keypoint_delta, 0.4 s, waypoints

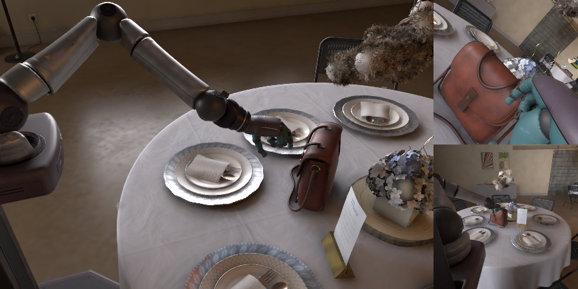R 162 604 857, 37 93 3, 93 -37 6, 40, tips 15 9 125, 14 84 125, 7 44 74, -10 41 66, -22 39 59. Camera 788, 0 57 82, 100 1 0

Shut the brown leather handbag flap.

R462470492472511498529488501t501479498i501520499m500500500r500500500l500500500
